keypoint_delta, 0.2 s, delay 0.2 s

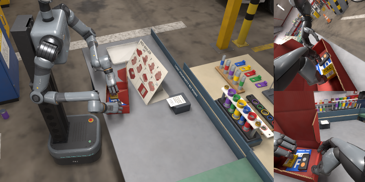R -157 1264 1099, -5 77 64, 100 8 -2, 51, tips 20 14 124, 27 80 124, 6 82 125, -16 84 121. L -171 1271 1250, 22 98 1, -22 4 98, 48, tips 17 -12 124, 26 -78 125, 6 -77 123, -15 -75 121. Base. Camera 1353, 0 71 70, 100 0 0

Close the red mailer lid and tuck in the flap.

R499505500495499499504501499t498498500i500502500m500499500r500500500 L483435510494503487505498500t500497500i500500500m500499501r500497500 B500500500
